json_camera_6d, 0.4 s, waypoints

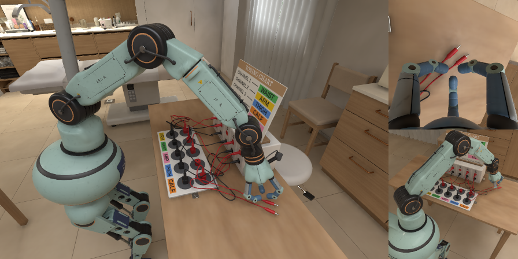R 233 224 662, 31 88 37, -10 41 -91, 21, tips 0 -19 132, 16 9 133, -16 9 132. Base. Camera 612, -2 -82 -57
{"arm": {"position": [0.233, 0.224, 0.662], "rotation": [0.944, -0.247, -0.218, -0.101, 0.413, -0.905], "gripper": 0.021, "thumb": [0.000, -0.019, 0.132], "index": [0.016, 0.009, 0.133], "middle": [-0.016, 0.009, 0.132]}, "base": [0.000, 0.000, 0.000]}

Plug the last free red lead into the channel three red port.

{"arm": {"position": [0.260, 0.252, 0.684], "rotation": [0.941, -0.236, -0.242, -0.128, 0.414, -0.901], "gripper": 0.020, "thumb": [0.000, -0.019, 0.132], "index": [0.016, 0.009, 0.133], "middle": [-0.016, 0.009, 0.132]}, "base": [0.000, 0.000, 0.000]}
